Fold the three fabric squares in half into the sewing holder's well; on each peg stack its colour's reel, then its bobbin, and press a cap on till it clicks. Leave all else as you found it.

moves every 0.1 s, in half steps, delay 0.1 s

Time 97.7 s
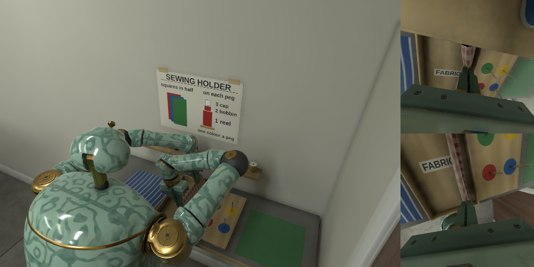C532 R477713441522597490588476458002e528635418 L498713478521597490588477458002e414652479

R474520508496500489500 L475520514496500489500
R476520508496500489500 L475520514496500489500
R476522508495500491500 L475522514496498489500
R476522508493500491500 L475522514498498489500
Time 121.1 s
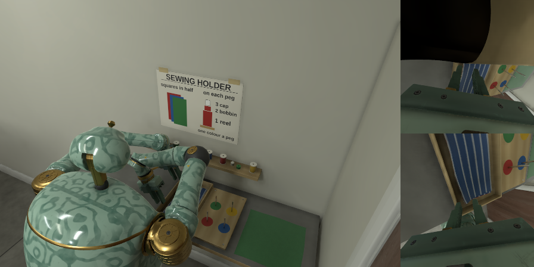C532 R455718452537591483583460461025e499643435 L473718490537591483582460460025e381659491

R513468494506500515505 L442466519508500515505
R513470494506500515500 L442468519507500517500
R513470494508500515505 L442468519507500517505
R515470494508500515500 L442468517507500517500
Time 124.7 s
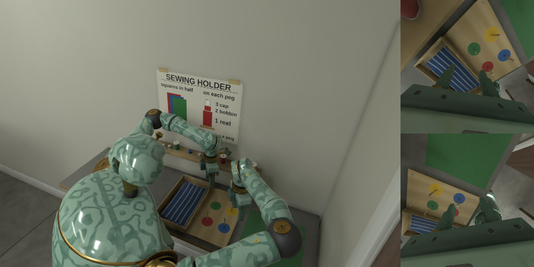C532 R538700419500600500517500401056e552640348 L514699461500600500517500401056e452639501

B504498469
B503499481
hold
hold
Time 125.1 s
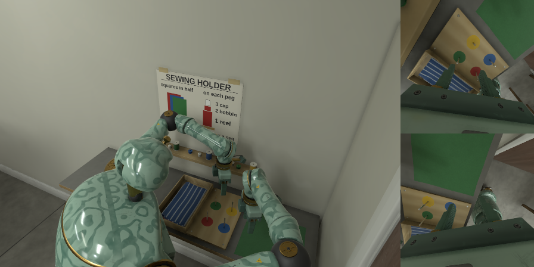C532 R544699408500600500507500400056e551640335 L525699452500600500507500400056e467639497

hold
hold
hold
R513502496500504500500 L507502495500504500500
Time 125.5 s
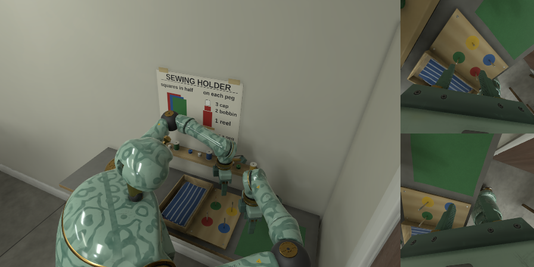C532 R545699407500600499507499400056e551640335 L525699452500600500507500400056e467639497

R529504495500508500500 L516506490500508500500
R552510491500514500500 L527510482500514500500
R569514487500518500500 L536512478500518500500
R577514487500520498500 L540514476500520500500
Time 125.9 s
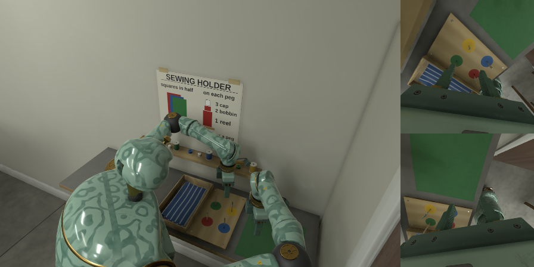C532 R553701406500600499500499400056e551641334 L529701449500600500499500400056e471640495

R577514487500522498500 L542516477500522500500
R575514486500522498500 L540516476500522498500
R575514486500520498500 L540514476500520498500
R577514487502520498500 L540514476500520500500
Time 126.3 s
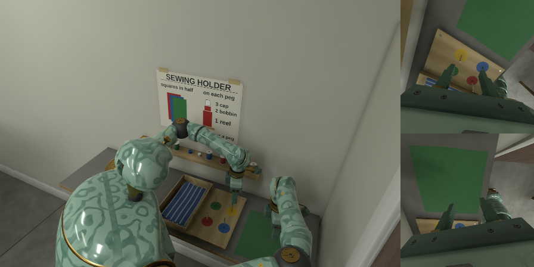C532 R569705404500600499484499401056e552644333 L538705444500600500484500401056e479644489

R573516490500520498500 L540516476500520500500
R555528501500518498500 L531528471500518498500
R534538514500516498500 L522540467500516498500
R525544520500514498500 L516544464500514498500
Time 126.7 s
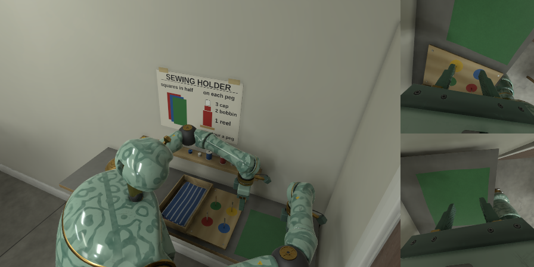C532 R583710403499600500470500405056e552648337 L546710439500600500470500405056e487648483

R525544522500512498500 L516544464500514498500
R525544522500514498500 L516546464500514500500
R523544522500514498500 L516546466500512500500
R513540516 L510540475500508498500
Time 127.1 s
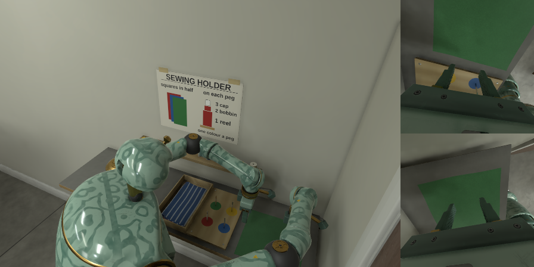C532 R589720407499600500460499408056e551655345 L550720431499600500460500408056e492655476

R505536509500502498500 L504536487
R499536504 L502536490
R500534502 L501534492500502500500
R500520502 L501520496
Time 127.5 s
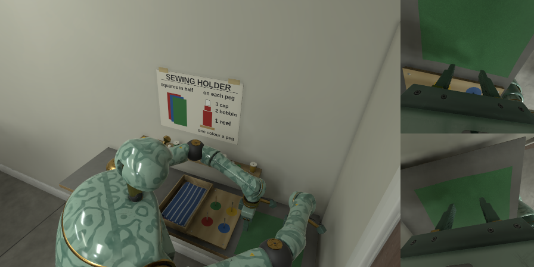C532 R590728409500600500458499409056e549660350 L551728428500600500458500409056e494661473

hold
R498498500
R498500500500502500500
L498500500
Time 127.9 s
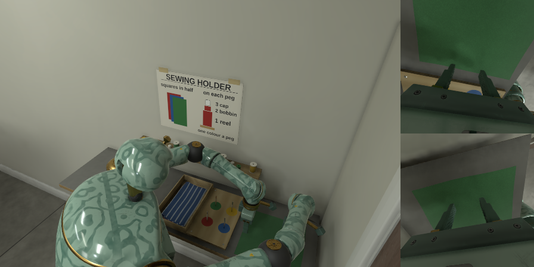C532 R590730409500600500458500409056e549662351 L551730427500600500457500410056e495663472

hold
L498500498
R502506500 L503506494
R506514501 L507514493
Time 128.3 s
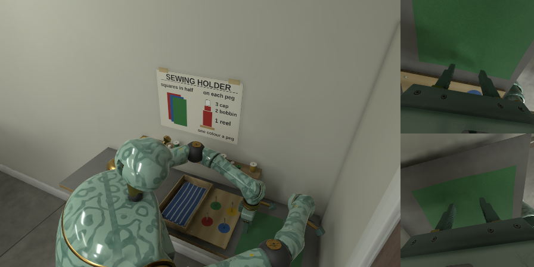C532 R590730410500600500457500410056e549662351 L551730427500600500457500410056e495663472

R508518503 L510518491
R508516503 L509516493
R504514501 L505514495
R502512500 L501512496
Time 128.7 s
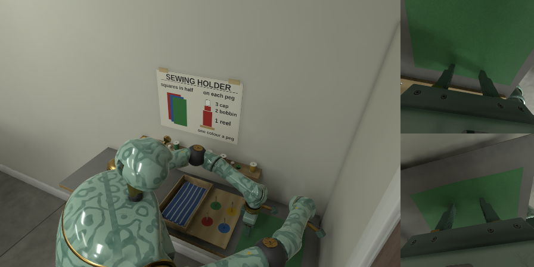C532 R592734410499600500457499410056e547665354 L553734426500600500457500410056e496665469

R500512500 L498512498
R500510500 L498510500
R498506500
hold
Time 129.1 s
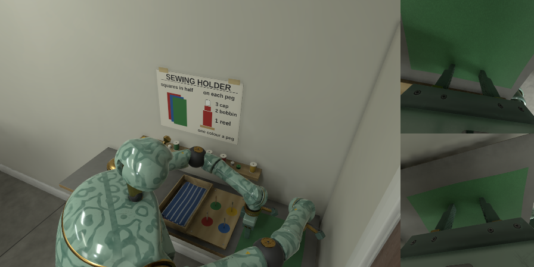C532 R592736410500600500457500410056e546667356 L553736425500600500457500410056e496667469

L500504502
hold
R500504500500500500492 L498504500502500500492
hold
L500504502
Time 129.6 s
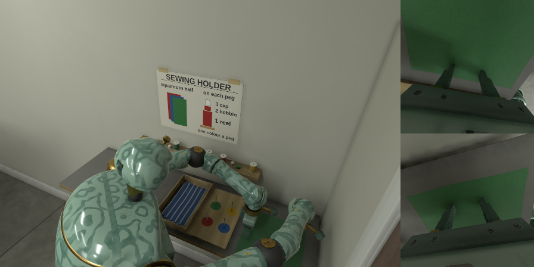C532 R592736410500600500457500410054e547667355 L553736425500600500457500410048e496667469

L500504502500500500500
hold
hold
R498502500500500500494 L500504502502500500494
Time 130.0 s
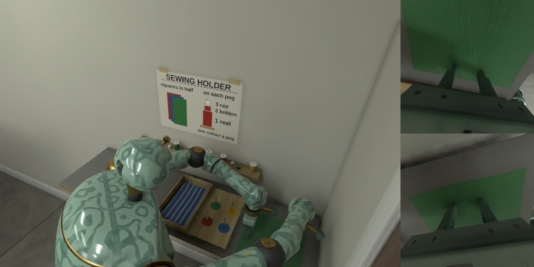C532 R592736410500600500457500410048e547667355 L553736425500600500457500410048e496667469

hold
hold
hold
R500502500500498500494 L500504502500500500494
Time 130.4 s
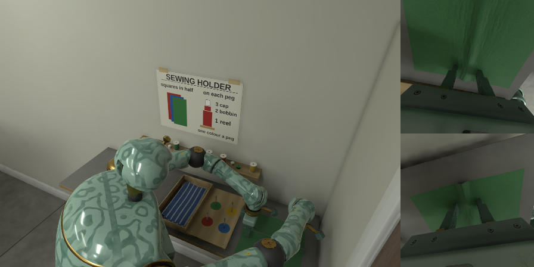C532 R592736410500600500457500410043e547667355 L553736425500600500457500410043e496667469

hold
hold
R500502498498500500493 L500504502502500500493
hold
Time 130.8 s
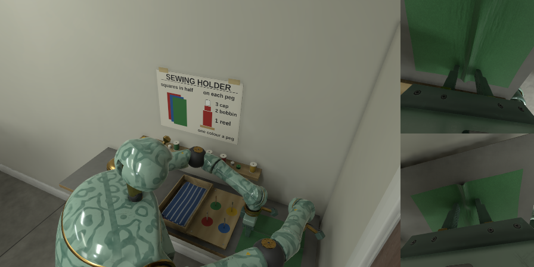C532 R592736410500600500458500409030e547667355 L553736425500600500457500410030e496667469

hold
R500504500500500500494 L500504502500500500494
hold
hold
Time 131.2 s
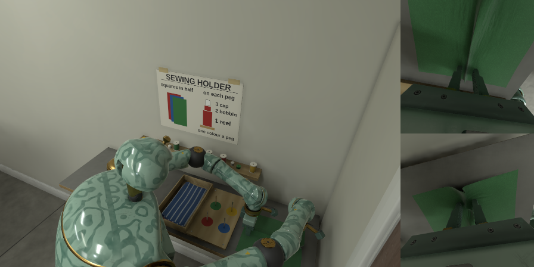C532 R592736410500600500458500409024e547667355 L553736425500600500457500410024e496667469

R500502498500500500494 L500504502502500500494
hold
hold
hold
R500502500500502500494 L500504502500500500493
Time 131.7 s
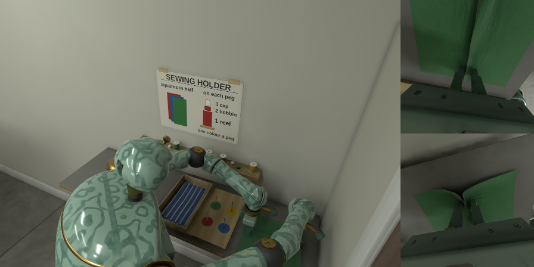C532 R592736410500600500458500409018e547667355 L553736425500600500457500410019e496667468

hold
hold
hold
R500504498500500500495 L500504502500500500495
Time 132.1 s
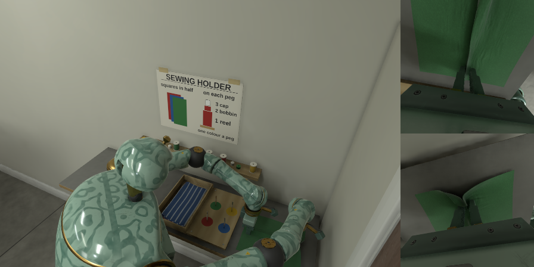C532 R592736410500600500457500410013e547667355 L553736425500600500457500410012e496667469

hold
L500504502500500500503
hold
L498504502502500500495
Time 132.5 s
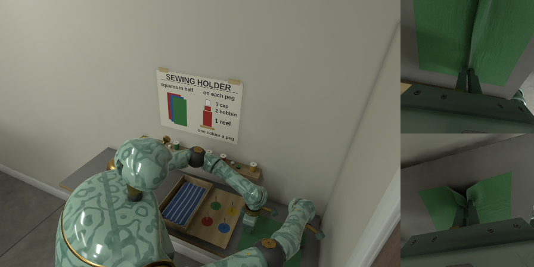C532 R592736410500600500457500410007e547667355 L553736425500600499457500410006e496667469

hold
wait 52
R500496500 L498496502
R500488500 L498486502
R500474498500500500495 L500472500
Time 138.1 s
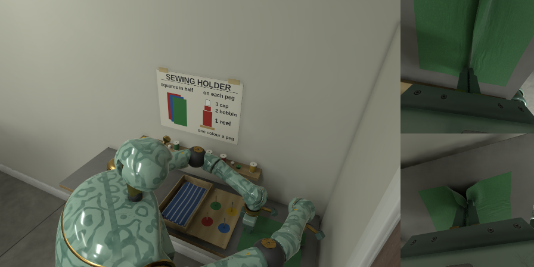C532 R592736410500600500457500410006e547667355 L553736426500600500457500410002e496667469

R498464498 L500460498
R498460500 L498456498
R498460500 L498456500
R498460500 L500456500
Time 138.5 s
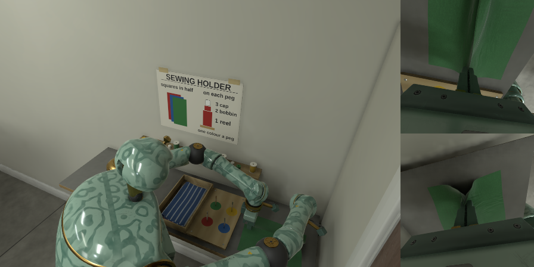C532 R592730410500600500457500410002e548662353 L553728426500600500457501410002e496662470

R498460500 L500456500
R500460500 L500456500
R498460500 L498458500
R498460500 L498458500
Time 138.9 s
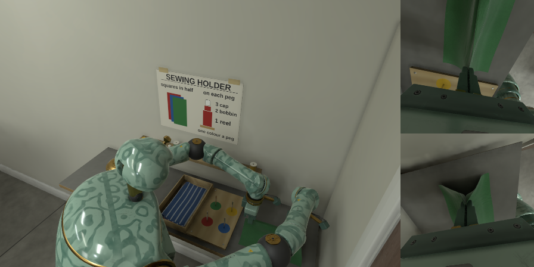C532 R592721410500600500457500410002e548657352 L553719426500600500457500410002e496657470

R498460500 L498456498500498500500
R496456501500494500500 L493452493500492500500
R489450504500488500500 L486450487500488500500
R487448506500486500500 L482450487500486500500
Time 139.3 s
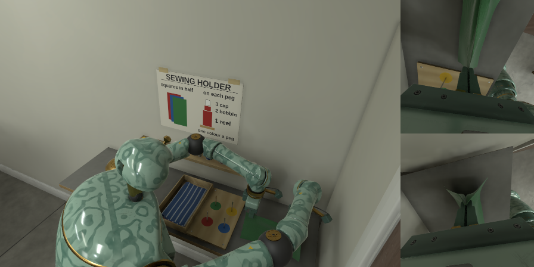C532 R591712410500600500459500409002e548652352 L553710425500600500459500409002e495651470

R487448506500484500500 L482448487500486500500
R488450508500484500500 L482448485498486502500
R487450506500484500500 L481450483498484502500
R480458501500484502500 L475458478500482500500
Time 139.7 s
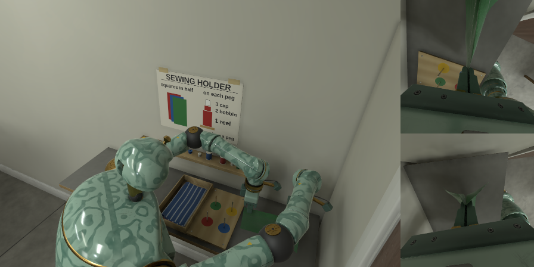C532 R589702412500600500469500405002e548646352 L549699422500600500469500405002e494642470

R472466495500482502500 L471464469500480500500
R468468495500480500500 L468468464500480500500
R468468495500480500500 L468468464500480500500
R468468495500480502500 L467468466500480500500
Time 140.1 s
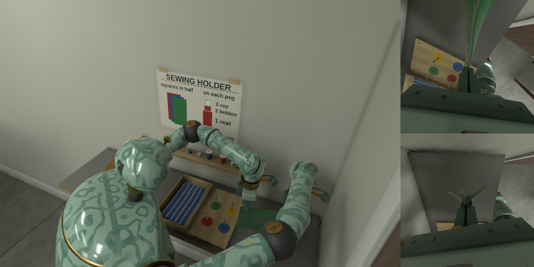C532 R584693412500600500482500402002e548640348 L543691416500600500483500401002e492634469

R468470495500478502500 L466470464500480502500
R461480493500476500500 L463478457500478502500
R453488490500474500500e507492471 L457484452500474500500
R451490490500472502500 L456488450500472500500
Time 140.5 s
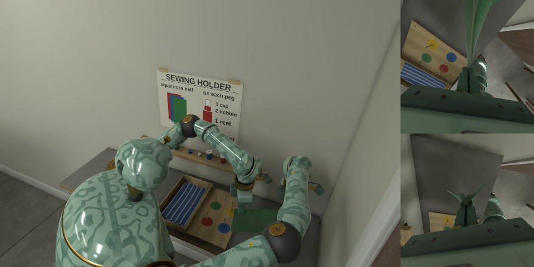C532 R577688410501600500499500400002e548635343 L536685408500600500499500400002e491626465

R451492490500472502500 L456490450498472500500
R450496494498474502500 L459496457498474500500
R452498496498476502500 L462498461498476500500
R452498498500478502500 L464498463500476500500
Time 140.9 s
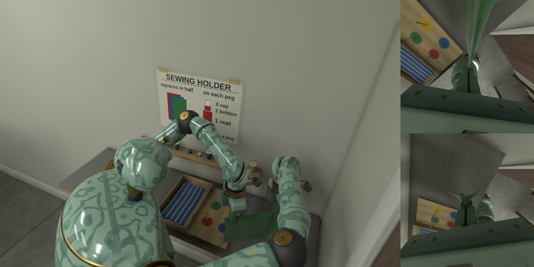C532 R567686408500600500519500402002e549634338 L527684398500600500519500402002e489619460

R456498497500478500500 L465498466500478500500
R472500497500486500500 L477500478
L491498494500496502500
hold
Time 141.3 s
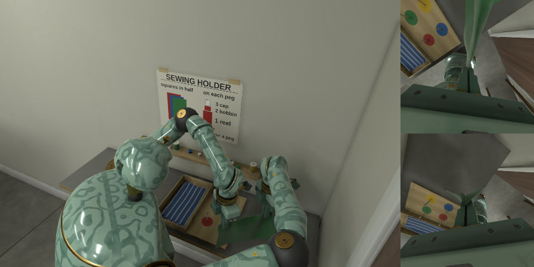C532 R558686408501600500533500406002e549632336 L520684392501600501533501405002e488614456

hold
hold
hold
L500500500
